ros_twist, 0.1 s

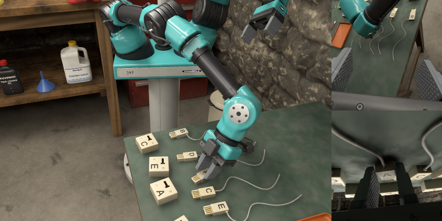R 799 81 23, 24 -44 -86, 87 49 0, 28. L 483 272 276, 64 -53 -55, -76 -38 -53, 94. Camera 1315 -56 626, -79 4 -61, 5 100 0

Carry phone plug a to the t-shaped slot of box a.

right_twist: {linear: {x: 0.000, y: 0.000, z: 0.000}, angular: {x: 0.00, y: 0.00, z: 0.00}}
right_gripper: {position: 0.000}
left_twist: {linear: {x: 0.000, y: 0.000, z: 0.000}, angular: {x: 0.00, y: 0.00, z: 0.00}}
left_gripper: {position: 0.094}
